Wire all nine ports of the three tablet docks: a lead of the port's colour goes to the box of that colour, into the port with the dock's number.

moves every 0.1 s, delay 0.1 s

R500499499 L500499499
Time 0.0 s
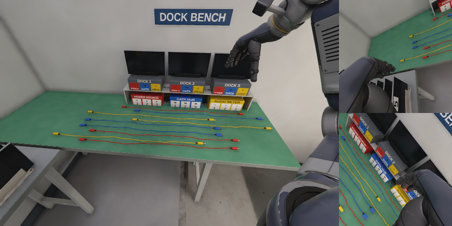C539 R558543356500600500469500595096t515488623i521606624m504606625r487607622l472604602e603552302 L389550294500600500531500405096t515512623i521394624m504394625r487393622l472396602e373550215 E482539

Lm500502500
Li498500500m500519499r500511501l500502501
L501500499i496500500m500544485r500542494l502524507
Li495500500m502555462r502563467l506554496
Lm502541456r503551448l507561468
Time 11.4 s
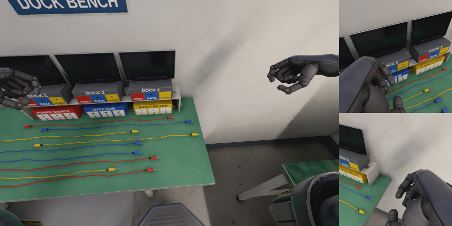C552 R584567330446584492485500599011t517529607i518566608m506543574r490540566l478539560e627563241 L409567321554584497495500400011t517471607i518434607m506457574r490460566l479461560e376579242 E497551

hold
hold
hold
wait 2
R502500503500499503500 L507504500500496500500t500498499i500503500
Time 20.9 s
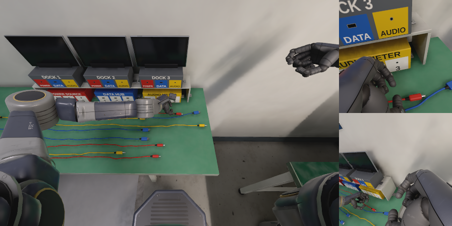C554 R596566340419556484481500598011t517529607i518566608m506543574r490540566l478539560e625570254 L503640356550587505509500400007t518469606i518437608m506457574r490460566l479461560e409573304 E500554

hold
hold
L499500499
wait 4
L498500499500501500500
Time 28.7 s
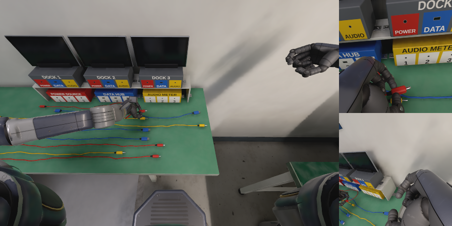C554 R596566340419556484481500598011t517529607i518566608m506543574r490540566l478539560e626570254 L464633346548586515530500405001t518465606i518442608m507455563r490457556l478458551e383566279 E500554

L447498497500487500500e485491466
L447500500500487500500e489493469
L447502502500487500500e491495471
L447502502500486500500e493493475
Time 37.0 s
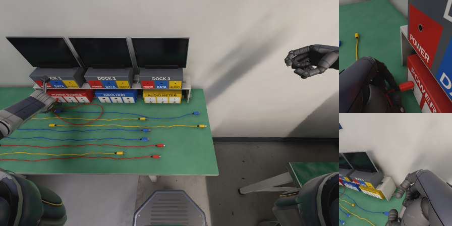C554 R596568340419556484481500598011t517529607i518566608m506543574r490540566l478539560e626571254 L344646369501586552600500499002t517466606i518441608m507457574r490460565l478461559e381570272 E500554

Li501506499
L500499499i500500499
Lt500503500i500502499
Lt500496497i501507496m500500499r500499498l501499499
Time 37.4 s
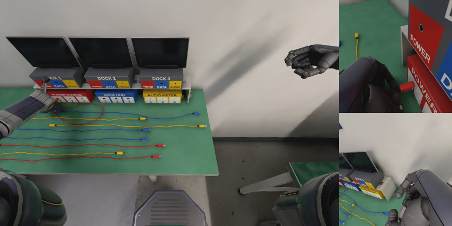C554 R596568340419556484481500598011t517529607i518566608m506543574r490540566l478539560e626571254 L344646369501586552600499499000t517463607i519444608m507457574r490460566l478461559e381570272 E500554

Lt502490494i503513493m500500497r500500497l501499497
Lt502486491i503515490
Lt502486492i503514491m500500497r500500497l501500497
Lm500500497r500500497
Lt501491495i502510494m500500497l500500498
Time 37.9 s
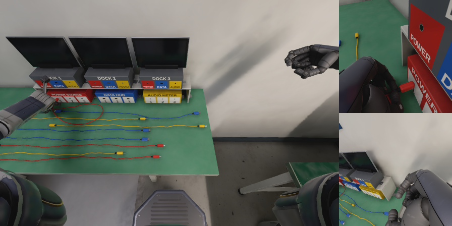C554 R596568340419556484481500598011t517529607i518566608m506543574r490540566l478539560e626571254 L344646369501586552600499499000t518462605i519448607m507457571r491460563l479461556e381570272 E500554

L500498501500499500500t501495498i501506497m500500497r500500497l500500498
L501498502500498499500m500500497l500500498
L502499503500497498500t501493497i502507496m500500497r499500497l500499498
L503500504500497498500t501491496i502509495m500500497r499499497l500499498
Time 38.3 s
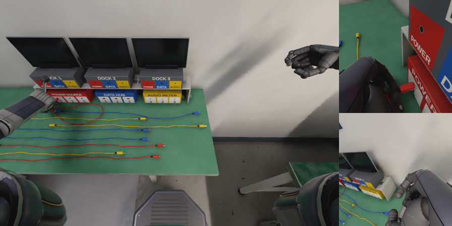C554 R596568340419556484481500598011t517529607i518566608m506543574r490540566l478539560e626571254 L344646370500586552600499501000t517463606i519448608m507457567r491460560l479460554e381570273 E500554

L503499505500498498500t501489495i501511494m500499498
L504499506500498498500t502488494i500512493m500499498l500499499
L504500506500498499500t502487493i502513492r500499499l500499499
L504500506500499499500t503486492i503515490m500499499
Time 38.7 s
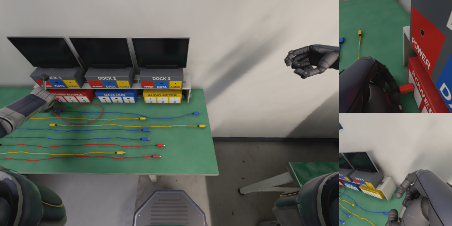C554 R596568340419556484481500598011t517529607i518566608m506543574r490540566l478539560e626571254 L344646370500586551600496506000t517463605i519448608m507456564r490459557l479459552e382571275 E500554

L504499506500499499500r500498499
Li503514491
L505499506
hold
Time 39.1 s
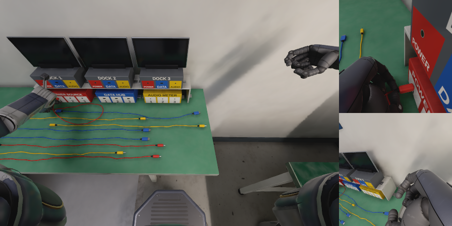C554 R596568340419556484481500598011t517529607i518566608m506543574r490540566l478539560e626571254 L344646371500586551600495508000t517462605i519448607m507455563r490458556l478458551e383571276 E500554

hold
L505499501t503488494i503512493m500500501
L505499496t502496498i501502497m500500502r500501502l501502502
L504496490t501506501i499491500m500501506r500502505l501502505
L503491484500501500500t501510502i499488500m499501510r500502509l501502508e491490485
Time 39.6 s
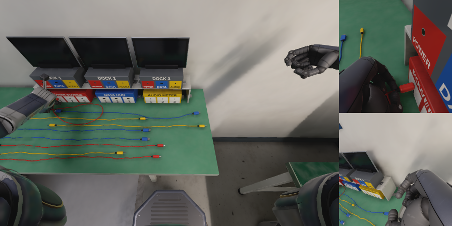C554 R596568340419556484481500598011t517529607i518566608m506543574r490540566l478539560e626571254 L344646370500586551600495508000t517462605i519448607m507455563r490457556l478459551e382571274 E500554

L501481477500504500500t500511503i498488500m499501508l500501506e487484477
L499474474500507500500t500506501i499493501m500500505e486480469
L498474473500512500500t500501500i500498501m500500502r500500502l500500501e488477463
L499477473500517500500i500501500e490477459
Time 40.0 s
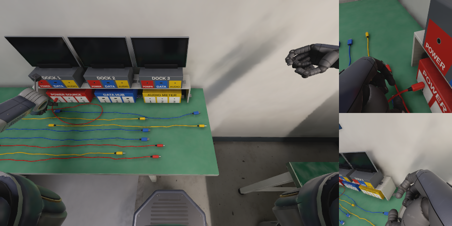C554 R596567340419556484481500598011t517529607i518566608m506543574r490540566l478539560e626570254 L345638361503586551600496502012t518472607i517433608m506456573r490460565l479461559e376564263 E500554

L503479475501519500500e492479461
Re500503502 L510482478500519500500e496480467
L518483483500519500500e499478474
L525487488501519500500e500482483
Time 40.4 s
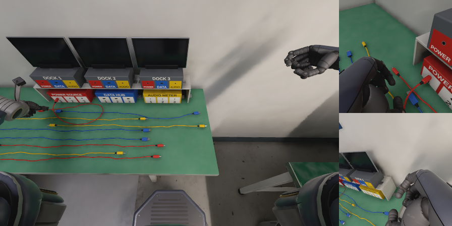C554 R596568340419556484481500598011t517529607i518566608m506543574r490540566l478539560e626571254 L347630351516586549597496475011t518472607i517434608m506456574r490460566l479461559e373555247 E500554

L530490492501519500500e501484488
L533492493500519501500e502483492
L535493494500519501500e503481496
L536492495500519500500e503483497
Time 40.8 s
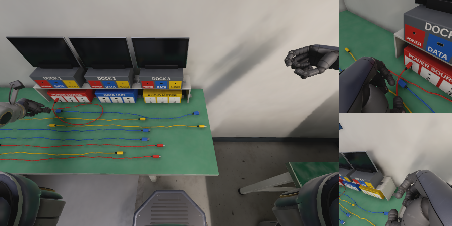C554 R596568340419556484481500598011t517529607i518566608m506543574r490540566l478539560e626571254 L360625347528586543586497449011t518471607i517434608m506456574r490460566l479461559e374547240 E500554

L536493494500519500500e501494493
L536493494500519500500e499507488
L536493495501519500500e498518485
L535493495501520500500e498525486
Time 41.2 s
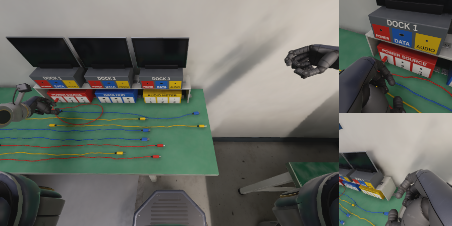C554 R596568340419556484481500598011t517529607i518566608m506543574r490540566l478539560e626571254 L376622344539586534568498427011t518471607i517434608m506456574r490460566l479461559e374544237 E500554

L535492495500520501500
L536493495500520501500
L536493495500519500500
L537493495500519500500
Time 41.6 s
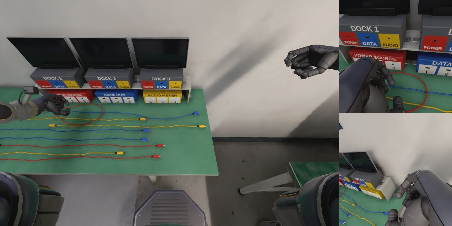C554 R596568340419556484481500598011t517529607i518566608m506543574r490540566l478539560e626571254 L392619342546586521544499410011t518471607i517434608m506456574r490460566l479461559e374553232 E500554

L540497494501519501500e499511506
L543502494501519501500e499509509
L545507494500517500500e499509514
L543511495500514500500
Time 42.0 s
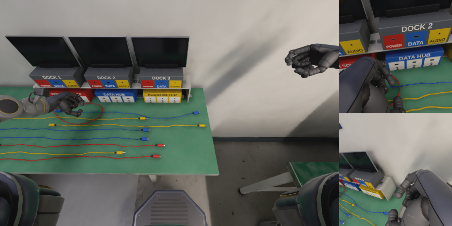C554 R596567340419556484481500598011t517529607i518566608m506543574r490540566l478539560e626571254 L409618339549587508517500401011t518471607i517434608m506456574r490460566l479461559e373558234 E500554

L534513496500510500500
L523510497500506500500
L511505498
hold
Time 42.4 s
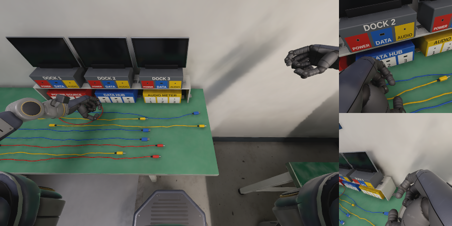C554 R596568340419556484481500598011t517529607i518566608m506543574r490540566l478539560e626571254 L424622337550587500501500400011t518471607i517434608m506456574r490460566l479461559e373562239 E500554

hold
L500499499
hold
B500499500
B497491500
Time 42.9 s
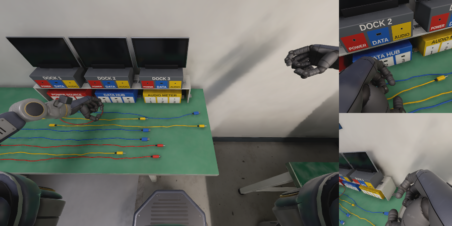C554 R596568340419556484481500598011t517529607i518566608m506543574r490540566l478539560e626571254 L426623337550587500500499400011t518471607i517434608m506456574r490460566l479461559e373562240 E500554

B493477500
B488463499
B485454499
B484451499
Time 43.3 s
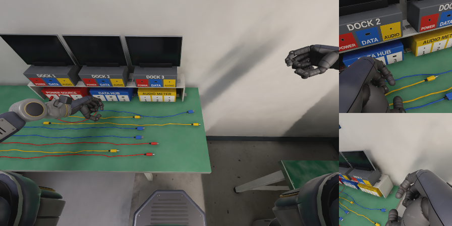C554 R597567340419556484481500598011t517529607i518566608m506543574r490540566l478539560e625571254 L427623337550586500500499400011t518471607i517434608m506456574r490460566l479461559e372561240 E500554

B486455499
B490466499
B495482500
hold
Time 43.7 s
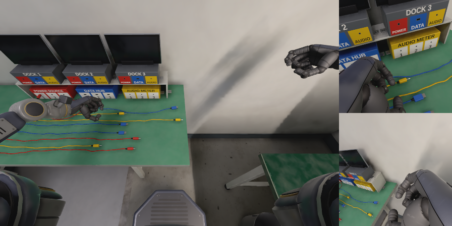C554 R596568340418555484481500598011t517529607i518566608m506543574r490540566l478539560e622571255 L425623338549587500501500400011t518471607i517434608m506456574r490460566l479461559e369562241 E500554

hold
hold
hold
hold
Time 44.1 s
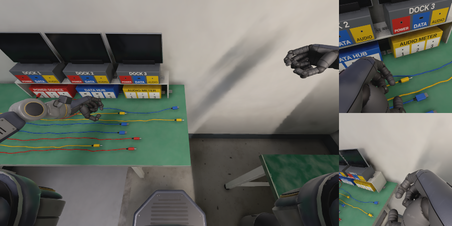C554 R596567340419556484481500598011t517529607i518566608m506543574r490540566l478539560e627571254 L426624337550586500501499400011t518471607i517434608m506456574r490460566l479461559e374562239 E500554

hold
hold
hold
hold
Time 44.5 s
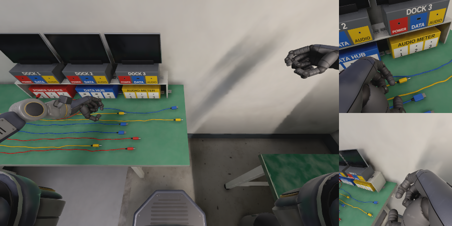C554 R596568340419556484481500598011t517529607i518566608m506543574r490540566l478539560e625571254 L425623337550587500501500400011t518471607i517434608m506456574r490460566l479461559e372562240 E500554

hold
L500506506t500499499i500502499
L500513514t500494497i501506497m500500498r500500498l500499499
L500520523t500498499i500502499m500500501r500500499l500499500
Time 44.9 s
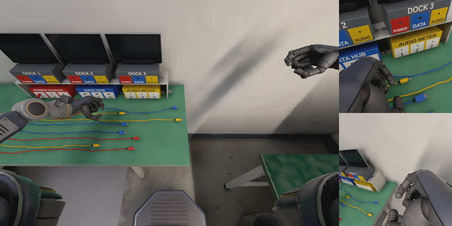C554 R596568340419556484481500598011t517529607i518566608m506543574r490540566l478539560e625571254 L425625340550587500501499400010t518471606i518435607m506456574r490460566l479461559e373562241 E500554

L500525529t500493498i501506498m500500498r500500498l500500499
L500527530t500501501i500500501m500500501r500500501l500500501e507520532
L500525528t501495498i501506498m500500498r500500499l501500499e508518529
L499519522t500503502i499498502m500500502r500500502l501500501e508516523
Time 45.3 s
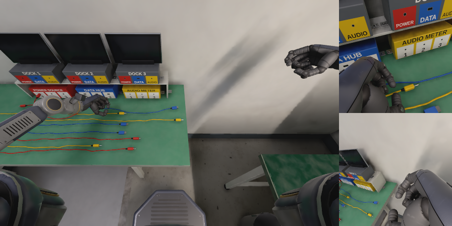C554 R596568340419556484481500598011t517529607i518566608m506543574r490540566l478539560e626571254 L426635350550586499500499400003t518466605i518439606m506457573r490460565l478461559e375571252 E500554

L500512515r500500501e506511515
L500506507i499496502
hold
Lt500501500
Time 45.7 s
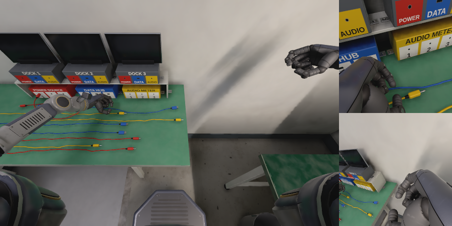C554 R596567340419556484481500598011t517529607i518566608m506543574r490540566l478539560e626571254 L426641358550587500500499400006t518468607i518437608m506457574r490460566l479461559e378576259 E500554

hold
hold
L500499499501500500500e503512496
Le506525492
Le509530492
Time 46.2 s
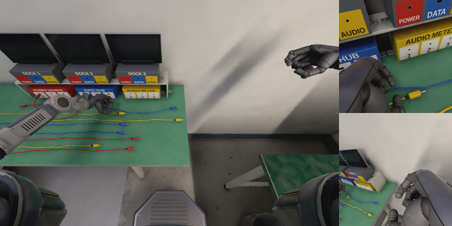C554 R596568340419556484481500598011t517529607i518566608m506543574r490540566l478539560e626571254 L426641358550587500500500400007t518469606i518437608m506457574r490460566l479461559e378578258 E500554

Le511530494
Le513530495
Le510521497
hold
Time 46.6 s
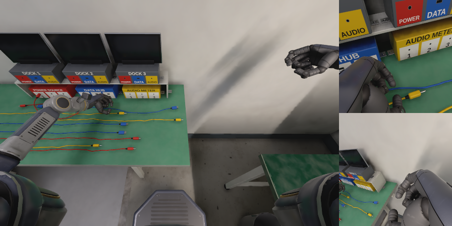C554 R596567340419556484481500598011t517529607i518566608m506543574r490540566l478539560e626571254 L426641358550587501501500400007t518469606i518437608m506457574r490460566l479461559e382591255 E500554

hold
L507507500
L514514500
L518519500500501500500
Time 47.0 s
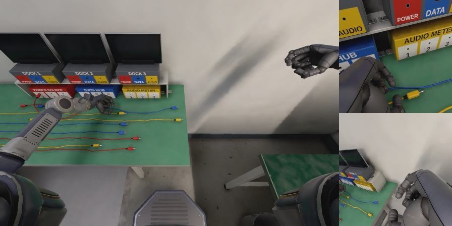C554 R596567340419556484481500598011t517529607i518566608m506543574r490540566l478539560e626571254 L428643358550587500500500400007t518469606i518437608m506457574r490460566l479461559e384594255 E500554

L517520500
L513517499
L507512499
L502506499
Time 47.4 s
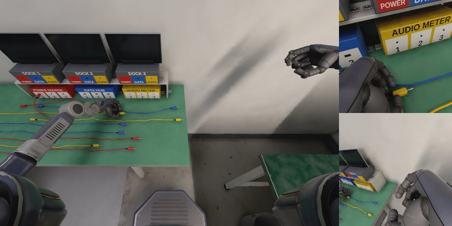C554 R596568340419556484481500598011t517529607i518566608m506543574r490540566l478539560e625571254 L434651358550587500500500400007t518469606i518437608m506457574r490460566l479461560e387598257 E500554

hold
hold
Lt500496500i501504500
Lt500495500i501505500
hold
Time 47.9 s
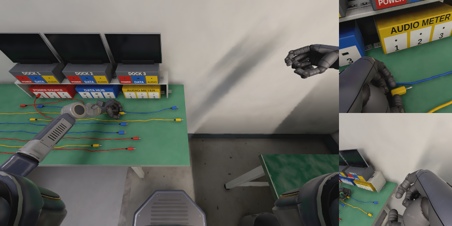C554 R596568340419556484481500598011t517529607i518566608m506543574r490540566l478539560e626571254 L434652358550587500500500400004t518467606i518439608m506457574r490460566l479461560e388599257 E500554

Li500505500
Lt500502499i500501499
Lt500501498i500502498m500500497r500500498l500500498
Lt500498498i500502498r500500497
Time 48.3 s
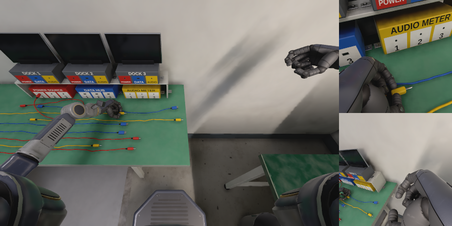C554 R596568340419556484481500598011t517529607i518566608m506543574r490540566l478539560e626571254 L434652358550587500500500400002t517466606i518442608m506457574r490460566l479461559e388599257 E500554

L500500497i500502500m500500497l500500497
L500499494m500500497r500500497
L500499493m500500497r500499498l500499498
L500500494i500502499r500499498
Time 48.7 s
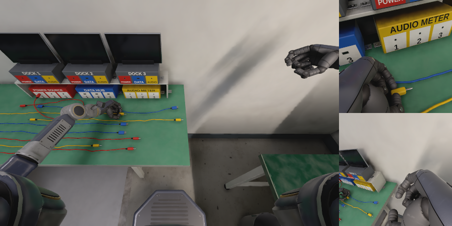C554 R596568340419556484481500598011t517529607i518566608m506543574r490540566l478539560e626571254 L435652357550587500500500400001t517466606i518442608m506457571r490460563l479461557e387599256 E500554

L499500496
hold
hold
hold
L500499499t500499500
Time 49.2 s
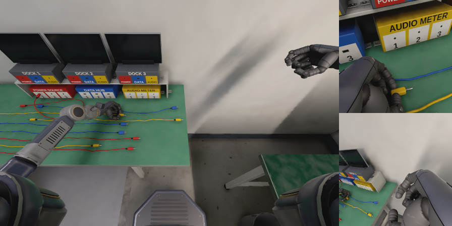C554 R596568340419556484481500598011t517529607i518566608m506543574r490540566l478539560e625571254 L434652355550587500500500400001t517466606i518442608m506457569r490459561l479460555e387599254 E500554

Lt500500501i500500501
Lt500502500i500498500
Lt500502500
hold
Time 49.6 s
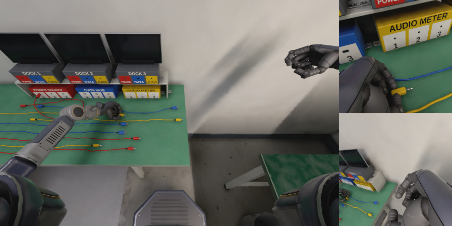C554 R596567340419556484481500598011t517529607i518566608m506543574r490540566l478539560e626571254 L435652355550587500500500400002t517467606i518442608m506457569r490459561l479460555e387599254 E500554

Li499498500m500500501r500500501l500500501
Lm500500503r500500502l500500502
L499501499i500499500m500501503r500501503
L499502499m500501503r500501503l500500502
L500502499m500500502r500500502
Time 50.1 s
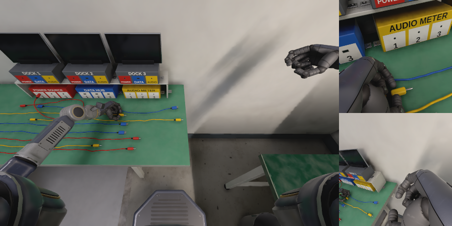C554 R596568340419556484481500598011t517529607i518566608m506543574r490540566l478539560e626571254 L434652355550587500500500400005t517468606i518439608m506457571r490459563l478460557e387599254 E500554

Lm500499502r500500502
L500501499l500501501
Lm500499501
Ll501501501
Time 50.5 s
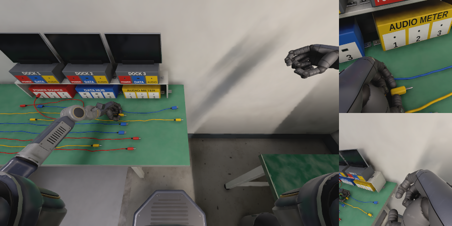C554 R596568340419556484481500598011t517529607i518566608m506543574r490540566l478539560e626571254 L435653355550587500500500400005t517468606i518439608m506457573r490460565l478460558e388600254 E500554

Lm500500501
Lt500495500i500505500
hold
Li500505500
Lt501499499i501503498
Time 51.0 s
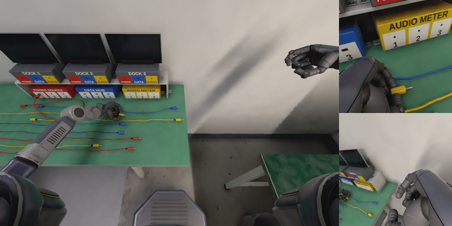C554 R596568340419556484481500598011t517529607i518566608m506543574r490540566l478539560e626571254 L434653355550587500500500400001t517465606i518441609m506457574r490460566l479461559e388600254 E500554

Lt501494496i502507495m500500497r500499498l500500498
Lt501489494i502512493r500500497
Lt501488494i502512493m500500497l500500497
Lm500500497r500500497
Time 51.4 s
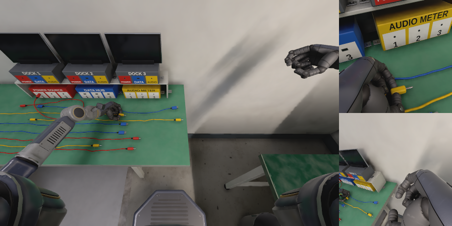C554 R596568340419556484481500598011t517529607i518566608m506543574r490540566l478539560e626571254 L434653355550587500500500400001t518465606i518442608m506457572r491460564l479461558e388600254 E500554

Lm500500497r500500497l501499498
Lm500500497l501499498
Lm500500497r499500497l500499498
L500493500
L500482499i502513493m500500497r500499497l500500498e493489502
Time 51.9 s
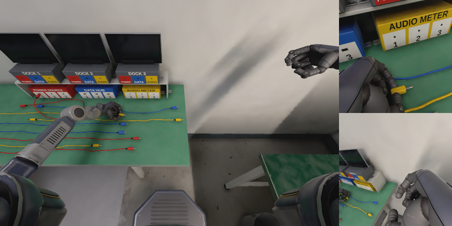C554 R596567340419556484481500598011t517529607i518566608m506543574r490540566l478539560e626571254 L434653355550587500500500400001t518465606i518442608m507456568r490460560l479460554e388600254 E500554

L500477499500496500500
L502480499500489500500t501488494m500500497r500499498l500499498
L504486500500484500500i494510493m500499498
L505492500500482500500
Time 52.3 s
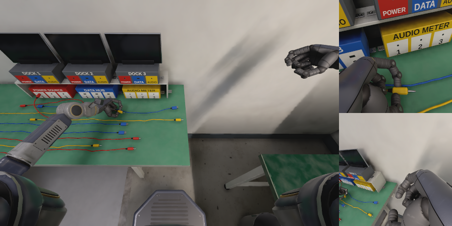C554 R596568340419556484481500598011t517529607i518566608m506543574r490540566l478539560e626571254 L435645356550587504507500400000t515465606i527445608m507456565r490459558l479459552e385596253 E500554

L505496500500481500500m500499499r500499499l500499499
L505497500500481500500t503488493i503513491
L504497500500481500500
L504497500500481500500t502488493r499499499
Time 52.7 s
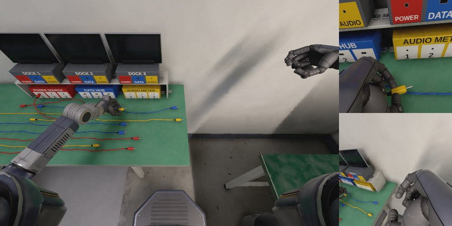C554 R596568340419556484481500598011t517529607i518566608m506543574r490540566l478539560e626571254 L437643356547587515531500405001t516465607i518443608m507455563r490458557l478458551e389602251 E500554

L504497501500481500500
L504497501501481500500
L505497500501481500500e520516508
L505497500500481500500t501488493i503513491
